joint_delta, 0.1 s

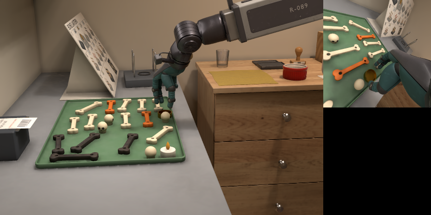R joints -21 74 8 -33 -59 72, 578 127 52, -3 4 -100, 80 -60 -5, 48, tips 15 16 122, 24 79 123, 7 79 123, -9 31 78, -18 32 70. Torso joints 709. Base. Camera 110 1231 431, 38 -87 -31, -92 -39 -2

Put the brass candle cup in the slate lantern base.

R499496501496502503501t500500501i500500500m500500501r500500500l500500501 B500500500
